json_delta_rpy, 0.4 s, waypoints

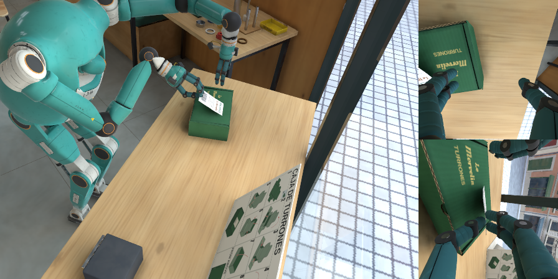R 545 104 142, 87 9 -49, 48 9 87, 0, tips 0 -12 145, 12 3 145, -12 3 146. L 592 280 138, 0 2 -100, 1 100 2, 102, tips 0 60 146, 12 -59 148, -12 -59 148. Base. Camera 847 -929 959, -16 69 -70, 94 32 10

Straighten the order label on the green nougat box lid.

{"right": {"position": {"x": 5.8, "y": 0.9, "z": -12.2}, "rotation": {"roll": -0.1, "pitch": 1.1, "yaw": -0.6}, "thumb": {"thumb_x": 0.0, "thumb_y": 1.2, "thumb_z": -0.9}, "index": {"index_x": 0.0, "index_y": -0.6, "index_z": -0.4}, "middle": {"middle_x": 0.0, "middle_y": -1.6, "middle_z": -0.7}}, "left": {"position": {"x": -4.7, "y": -2.9, "z": 0.1}, "rotation": {"roll": 0.8, "pitch": -0.1, "yaw": 12.4}, "grip": 1.00, "thumb": {"thumb_x": 0.0, "thumb_y": 15.1, "thumb_z": -0.3}, "index": {"index_x": 0.0, "index_y": -14.7, "index_z": -1.2}, "middle": {"middle_x": 0.0, "middle_y": -15.2, "middle_z": -1.3}}, "base": {"forward": -0.1, "left": 0.0, "turn_left": 0.0}}
